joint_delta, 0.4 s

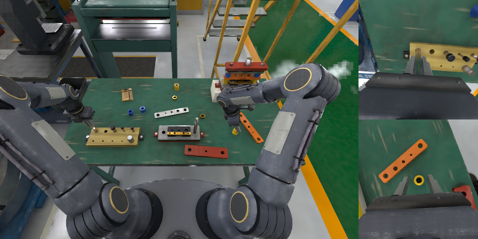R joints 11 51 11 96 -67 67 -30, 467 -319 74, -13 -50 -86, -97 26 0, 52. L joints 27 37 -7 86 -18 48 -21, 461 465 101, 0 0 -100, 0 -100 0, 18. Torso joints 583. Base. Head 0 56. Camera 45 2 765, 56 0 -83, 0 -100 0

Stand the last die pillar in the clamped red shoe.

L436458501511496550553482 B500500500
